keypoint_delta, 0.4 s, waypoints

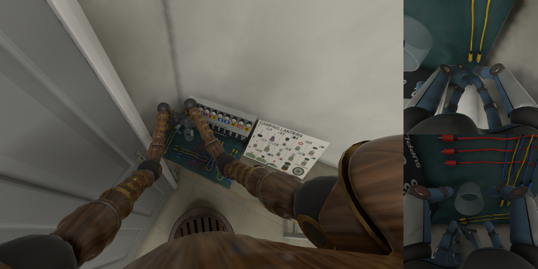R -104 843 638, -12 99 6, -94 -10 -33, 115, tips 0 -68 179, 67 0 179, 0 67 179, -67 0 179. L -215 871 738, 10 93 37, -85 27 -46, 19, tips 0 19 179, 19 0 179, 0 -19 179, -19 0 178. Base. Head -10 54. Camera 945, 0 82 58, 100 0 0

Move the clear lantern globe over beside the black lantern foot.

R499534503490499497510501504t500505500i495500500m500495500r505500500 L500500500496501498504499502i501500500m500499500r500500500 E500500
